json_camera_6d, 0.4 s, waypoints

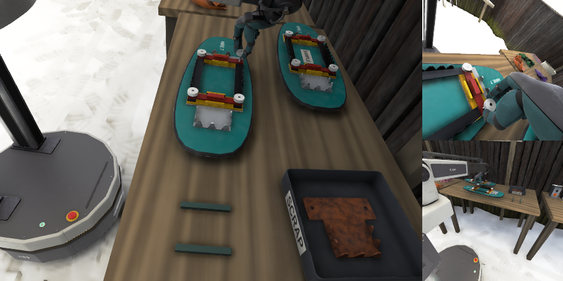R 92 -271 809, -10 67 74, -43 -70 57, 21, tips 15 29 122, 24 65 123, 7 64 123, -8 28 64, -17 31 56. Base. Camera 1338, 10 -67 -73
{"arm": {"position": [0.092, -0.271, 0.809], "rotation": [-0.897, 0.261, -0.357, -0.432, -0.695, 0.575], "gripper": 0.021, "thumb": [0.015, 0.029, 0.122], "index": [0.024, 0.065, 0.123], "middle": [0.007, 0.064, 0.123], "ring": [-0.008, 0.028, 0.064], "little": [-0.017, 0.031, 0.056]}, "base": [0.000, 0.000, 0.000]}

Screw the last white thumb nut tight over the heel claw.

{"arm": {"position": [0.091, -0.268, 0.813], "rotation": [-0.899, 0.246, -0.361, -0.424, -0.696, 0.580], "gripper": 0.005, "thumb": [0.015, 0.038, 0.119], "index": [0.023, 0.060, 0.122], "middle": [0.006, 0.058, 0.121], "ring": [-0.008, 0.028, 0.063], "little": [-0.016, 0.031, 0.057]}, "base": [0.000, 0.000, 0.000]}
